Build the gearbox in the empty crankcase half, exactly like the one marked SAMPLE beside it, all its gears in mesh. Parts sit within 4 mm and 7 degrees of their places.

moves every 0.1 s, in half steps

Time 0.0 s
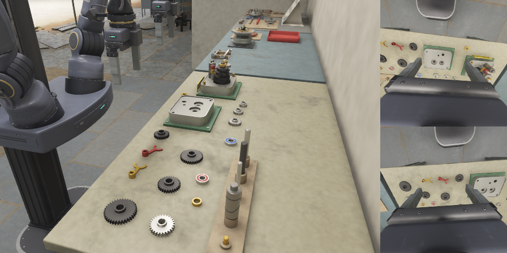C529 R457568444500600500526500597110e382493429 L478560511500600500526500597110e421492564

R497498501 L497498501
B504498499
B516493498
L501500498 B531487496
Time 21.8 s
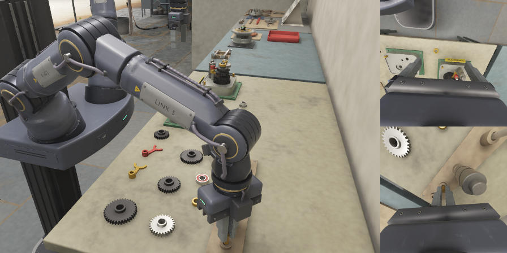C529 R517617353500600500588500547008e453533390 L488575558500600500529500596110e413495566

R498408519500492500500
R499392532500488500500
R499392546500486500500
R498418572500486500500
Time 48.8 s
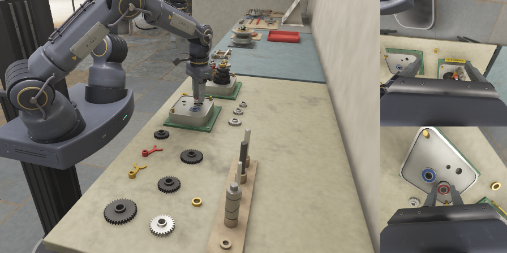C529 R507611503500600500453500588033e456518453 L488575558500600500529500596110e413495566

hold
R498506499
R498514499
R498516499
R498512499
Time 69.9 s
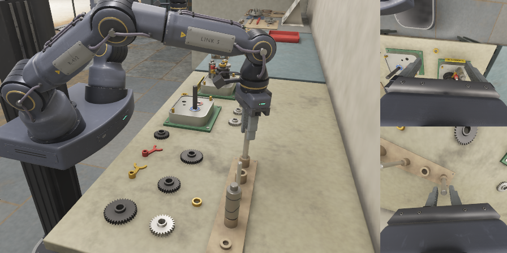C529 R537600419500600500478500597028e461525415 L488575558500600500529500596110e413495566

hold
hold
R497498501500500500472
hold
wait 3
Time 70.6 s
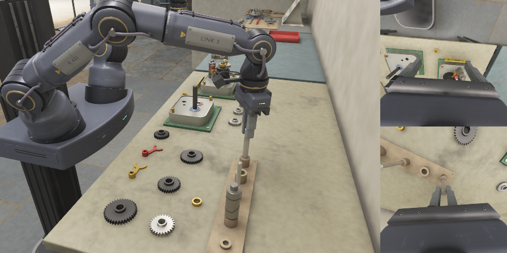C529 R537600420500600500478500597014e461525415 L488575558500600500529500596110e413495566

hold
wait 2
R496482498
R496462498
R497428501
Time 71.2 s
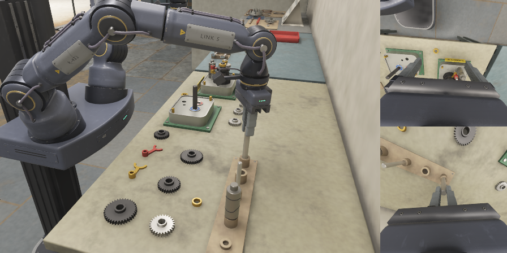C529 R537596419500600500478500597014e460524415 L488575558500600500529500596110e413495566

R496410509
R484418541
R469446578
R459476605
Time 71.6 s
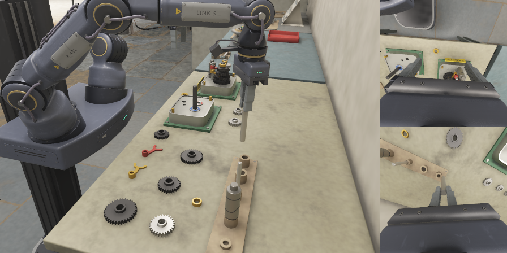C529 R534582427500600500478500597014e456518419 L488575558500600500529500596110e413495566

R456492612
R455502614
R456502612
R458502613
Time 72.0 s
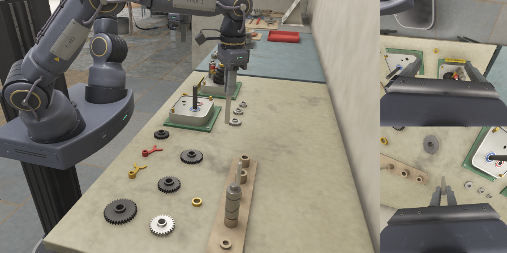C529 R527581448500600500478500597014e452511428 L488575558500600500529500596110e413495566

R458502613500498500500
R457502610
R456502612
R455502614
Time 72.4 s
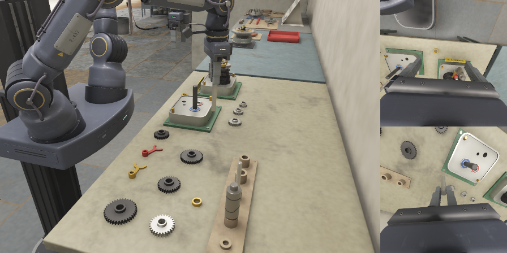C529 R518582474500600500477500597014e450509438 L488575558500600500529500596110e413495566

R456502612
R458504608
R462506599
R471510575
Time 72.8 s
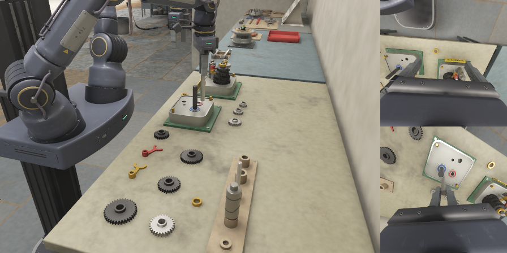C529 R510584496500600499477501597014e449509449 L488575558500600500529500596110e413495566

R480512550
R490512522
R495510506e507506499
R496508498
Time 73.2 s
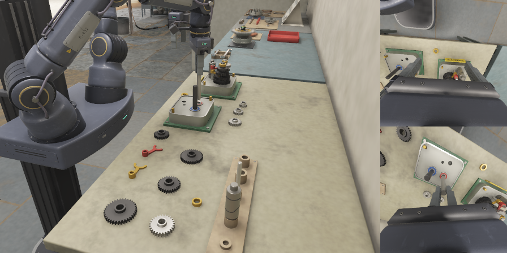C529 R507586503500600500477500597014e449511453 L488575558500600500529500596110e413494566

hold
hold
R498498499
hold
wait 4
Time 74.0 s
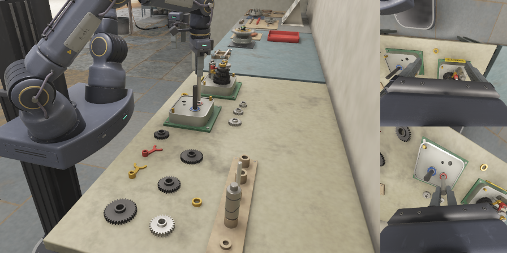C529 R507587503500600500477500597014e450511452 L488575558500600500529500596110e413494566

R497506497
R497516497
R497522497
R498522499
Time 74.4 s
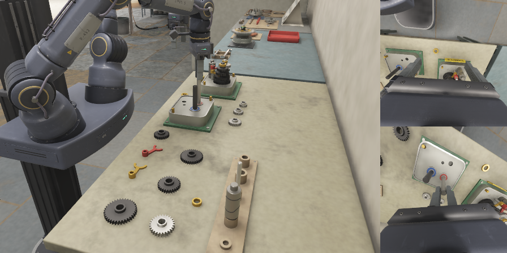C529 R507591503500600500477500597014e450512452 L488575558500600500529500596110e413494566

R498524499
R498528499
R496528498
R496522498
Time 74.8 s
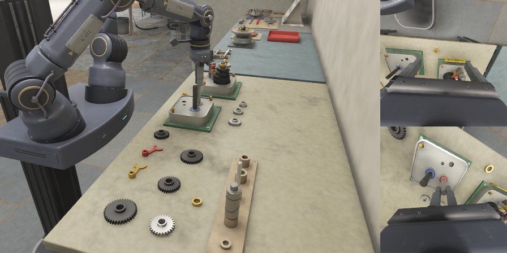C529 R507597503500600500477500597014e452513453 L488575558500600500529500596110e413494566

R496510498
hold
hold
R496500498500500500512
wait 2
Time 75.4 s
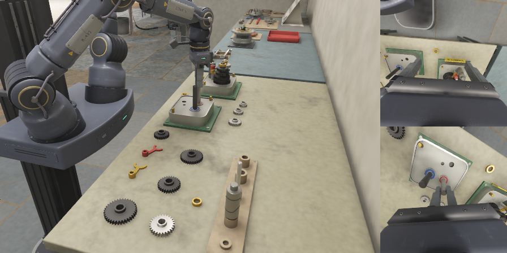C529 R507598503500600500477500597017e452513453 L488575558500600500529500596110e413494566

hold
hold
hold
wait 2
R498482499
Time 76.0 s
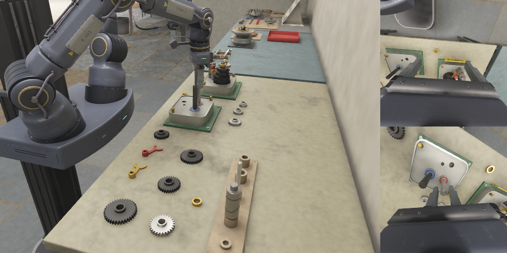C529 R507598503500600500477500597026e452513453 L488575558500600500529500596110e413494566

R500462496
R502438481
R504428462
R510444425
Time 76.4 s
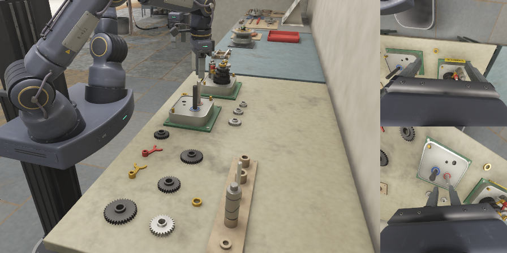C529 R508586498500600500477500597026e449510450 L488575558500600500529500596110e413494566

R514476397
R519496377
R517500380
R518502378
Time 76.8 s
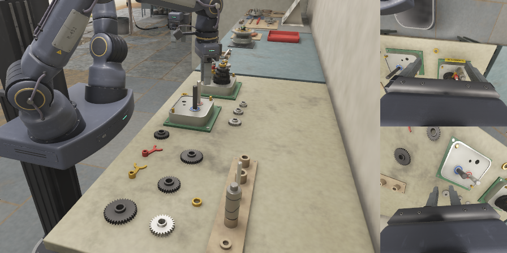C529 R512584474500600500477500597026e447506437 L488575558500600500529500596110e413494566

R518502383
R518502378
R518502378
R518504378
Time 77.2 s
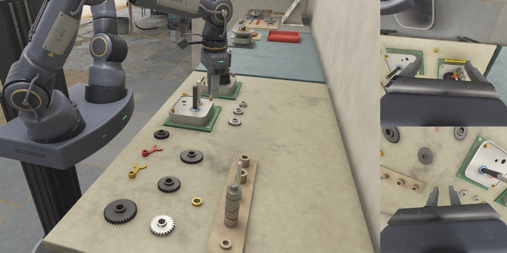C529 R516585449500600500477500597026e445506425 L488575558500600500529500596110e413494566

R519502381
R519502381
R518502378
R518502378
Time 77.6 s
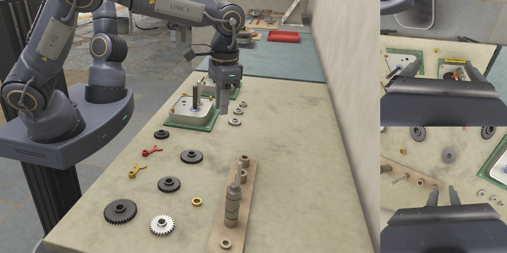C529 R520586425500600500477500597026e445508415 L488575558500600500529500596110e413494566

R518502378
R518502383
R519504381
R519508386
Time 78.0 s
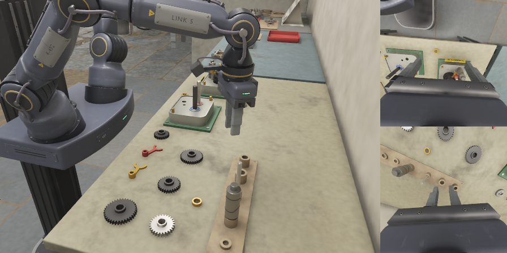C529 R524587403500600500477500597026e447513407 L488575558500600500529500596110e413494566

R515514395
R510520419
R505522454
R502520481
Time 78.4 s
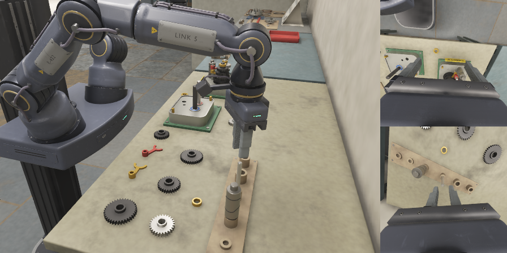C529 R527591386500600500477500597026e451520401 L488575558500600500529500596110e413494566

R501514494
R498510499
R497506501
hold
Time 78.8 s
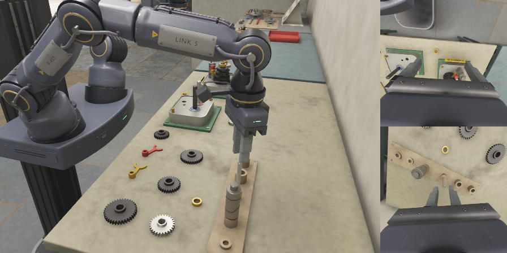C529 R527593386500600500477500597026e451521400 L488575558500600500529500596110e413494566

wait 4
R497498501
hold
hold
R499516502
R499534502
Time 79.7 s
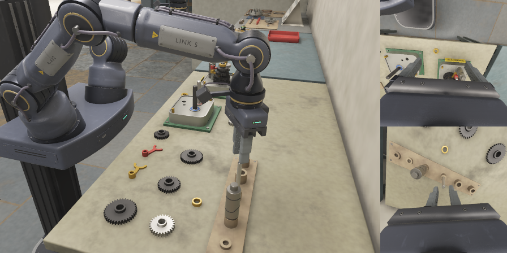C529 R527595386500600500477500597026e451521401 L488575558500600500529500596110e413494566

R497546501
R498538499
R498524499
hold
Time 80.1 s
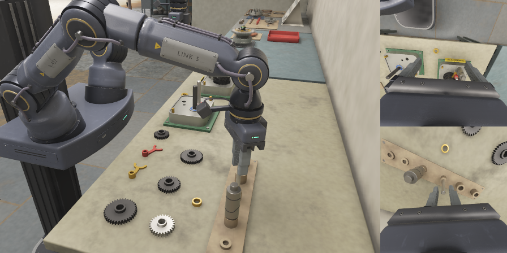C529 R527602386500600500477500597026e453523400 L488575558500600500529500596110e413494566

R497500501
hold
R497498501500500500474
hold
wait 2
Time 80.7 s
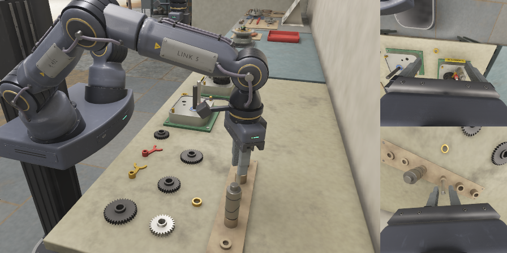C529 R527602386500600500477500597018e453523400 L488575558500600500529500596110e413494566

hold
hold
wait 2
R497484501
R497464501
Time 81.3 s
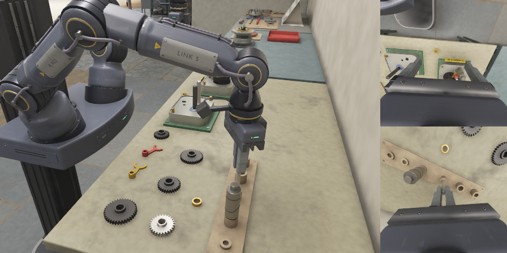C529 R527601386500600500477500597008e452523400 L488575558500600500529500596110e413494566

R499434502
R496418509
R485422542
R474446576
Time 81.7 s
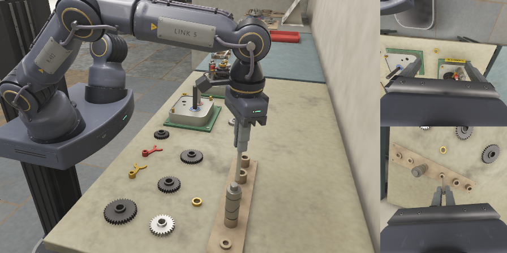C529 R526587389500600500477500597009e449518402 L488575558500600500529500596110e413494566

R468474600500500500500
R467492608
R465500611
R467502612
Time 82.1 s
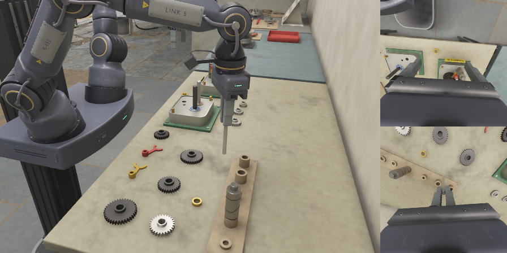C529 R520584411500600500477500597009e443509409 L488575558500600500529500596110e413494566

R468500610
R467500608e488482527
R465500611
R466500610
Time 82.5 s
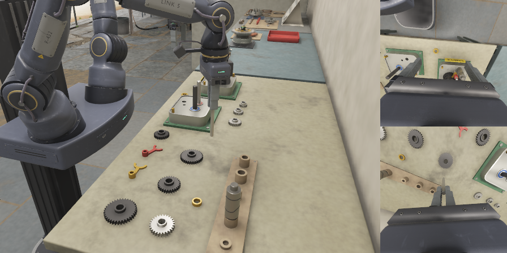C529 R514585433500600500477500597009e440504416 L488575558500600500529500596110e413495566

R464500613
R466500610
R466500610
R465502611
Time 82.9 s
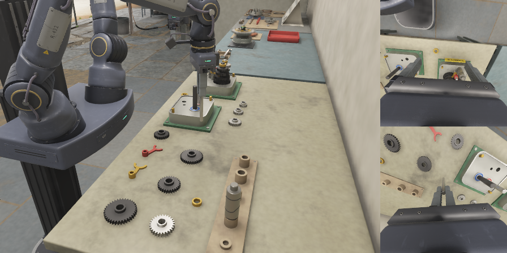C529 R508585454500600500477500597009e440502424 L488575558500600500529500596110e413495566

R466502610
R465502611
R466500610
R467500608
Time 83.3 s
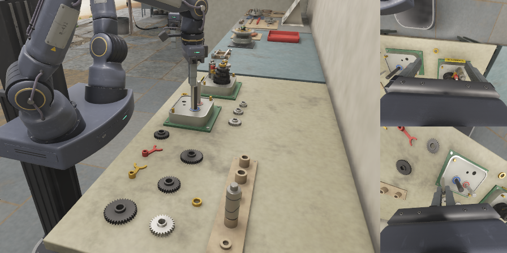C529 R500586479500600500477500597009e441502435 L488575558500600500529500596110e413495566

R467502602
R470506592
R476512568
R486512540
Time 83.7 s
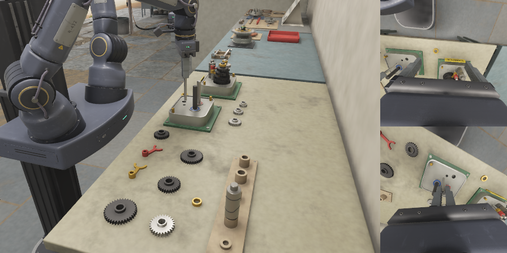C529 R495587498500600500477500597009e442503446 L488575558500600500529500596110e413495566

R493512516
R496510505
R498508499
R499504497
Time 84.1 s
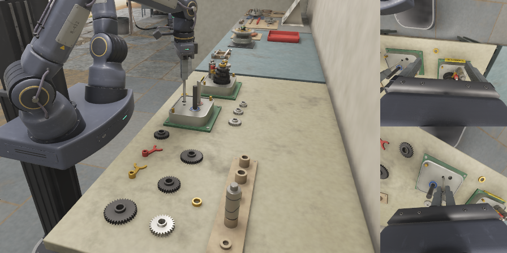C529 R494590501500600500477500597009e443504448 L488575558500600500529500596110e413495566

hold
hold
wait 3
R497498497
hold
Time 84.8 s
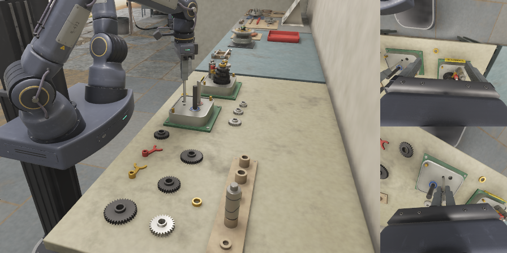C529 R494590500500600500477500597009e443504448 L488575558500600500529500596110e413495566

hold
hold
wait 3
R496506498
R494514499
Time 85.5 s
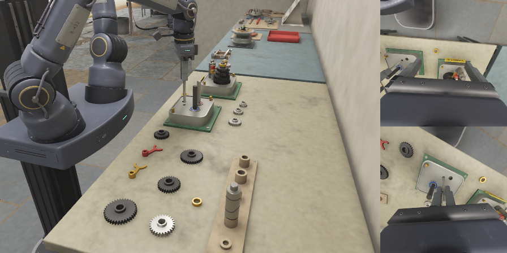C529 R494591500500600500477500597009e443504447 L488575558500600500529500596110e413495566

R495518498
R496516498
hold
hold
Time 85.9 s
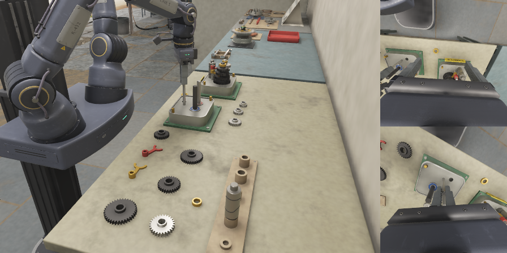C529 R494594500500600500477500597009e443505448 L488575558500600500529500596110e413495566

hold
R498512499
R498524499
R498532499
R496526498
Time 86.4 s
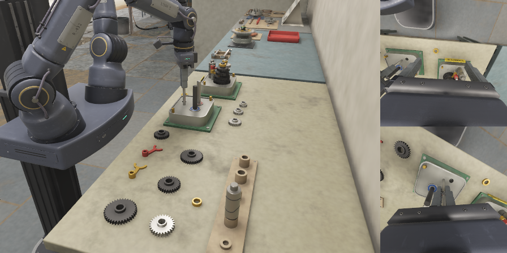C529 R494598500500600500477500597009e445506449 L488575558500600500529500596110e413495566

R496516498
hold
hold
R498500499500500500512
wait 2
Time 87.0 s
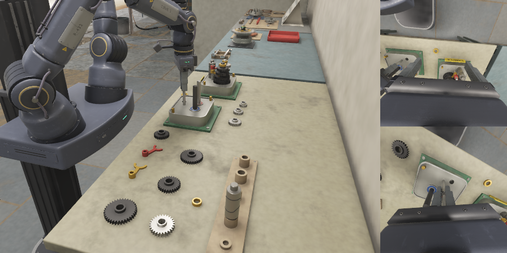C529 R494600500500600500477500597009e445506449 L488575558500600500529500596110e413495566

hold
hold
hold
R496498498
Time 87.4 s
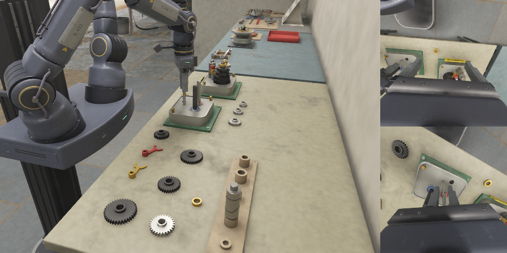C529 R494600500500600500477500597021e445507449 L488575558500600500529500596110e413495566

hold
hold
hold
hold
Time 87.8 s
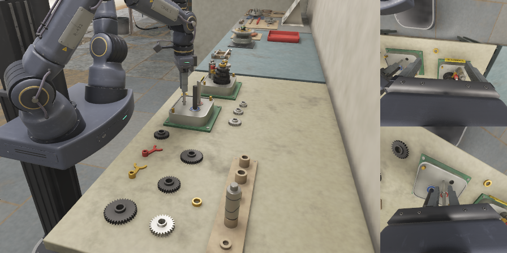C529 R494600500500600500477500597021e445506449 L488575558500600500529500596110e413495566

hold
hold
hold
R497484497500500500519
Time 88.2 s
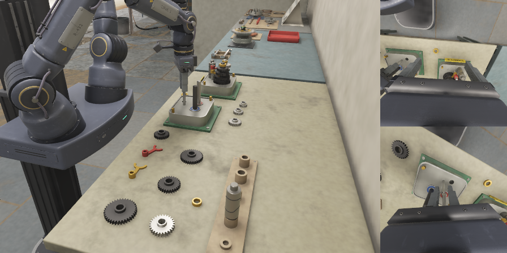C529 R494600500500600500477500597021e445506449 L488575558500600500529500596110e413495566

R497468492
R491456472
R481458445
R474480416
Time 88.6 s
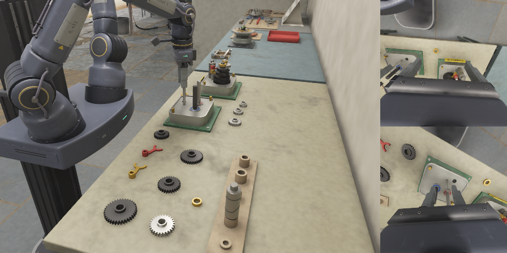C529 R492593495500600500477500597040e441503444 L488575558500600500529500596110e413495566

R468506396
R466520386
R468518387
R467518384
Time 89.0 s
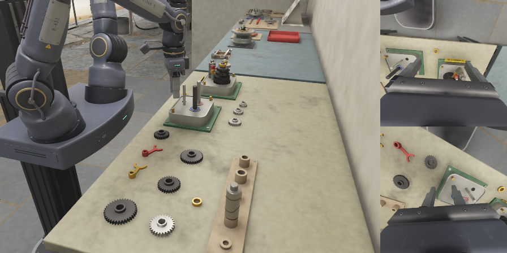C529 R486595473500600500477500597040e433497430 L488575558500600500529500596110e413495566

R465518383
R465518388
R467518388
R466518386
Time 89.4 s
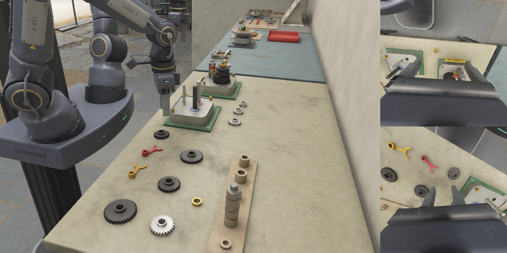C529 R480600450500600500477500597040e424495418 L488575558500600500529500596110e413495566

R466516386
R466516386
R466518386
R468518387
